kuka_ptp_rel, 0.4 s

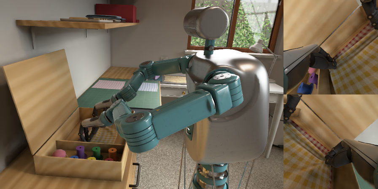R joints 86 29 -99 104 19 -73 92, 591 -91 31, 26 0 -97, 97 0 26, 0, tips 15 38 125, 24 49 125, 5 49 125. L joints 81 31 -93 104 18 -74 88, 591 99 31, 25 0 -97, -97 -1 -25, 0, tips 16 -41 126, 24 -46 124, 8 -50 126. Torso joints 237. Base. Camera 315 900 532, 5 -94 -32, -100 -7 4

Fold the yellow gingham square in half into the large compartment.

R: PTP_REL {A1 0.67, A2 0.26, A3 0.54, A4 0.57, A5 0.91, A6 -0.45, A7 -0.62}
L: PTP_REL {A1 0.68, A2 0.11, A3 0.56, A4 0.45, A5 0.95, A6 -0.53, A7 -0.62}
